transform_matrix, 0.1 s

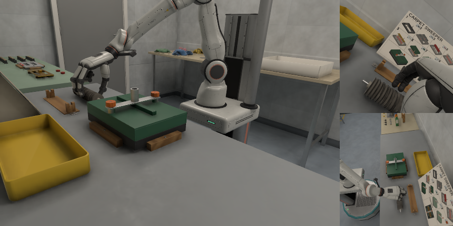R 597 -250 860, 25 1 -97, 97 0 25, 66, tips 21 23 176, 34 110 178, 9 110 178, -14 57 94, -30 56 85. Camera 1016 686 1145, -65 -67 -35, -73 68 4
matrix: -0.004 0.969 0.248 0.597 1.000 0.003 0.007 -0.250 0.006 0.248 -0.969 0.860; gripper: 0.066; thumb: 0.021 0.023 0.176; index: 0.034 0.110 0.178; middle: 0.009 0.110 0.178; ring: -0.014 0.057 0.094; little: -0.030 0.056 0.085

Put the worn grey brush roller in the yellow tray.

gripper: 0.059; thumb: 0.022 0.028 0.176; index: 0.034 0.105 0.178; middle: 0.009 0.105 0.178; little: -0.030 0.056 0.084
